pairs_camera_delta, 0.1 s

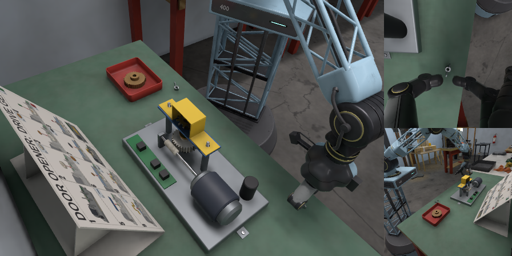R 280 164 714, -6 66 75, 79 -43 44, 19, tips 0 -23 158, 30 125 157, 0 19 160, -30 123 158. Camera 676, 7 -66 -75

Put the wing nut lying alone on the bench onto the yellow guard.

position x=-1 y=+4 z=+7 rotation rx=-0.1 ry=+1.0 rz=+1.1 grip=+1 thumb thumb_x=+0 thumb_y=+0 thumb_z=+0 index index_x=+0 index_y=+0 index_z=+0 middle middle_x=+0 middle_y=+0 middle_z=+0 ring ring_x=+0 ring_y=+3 ring_z=-3
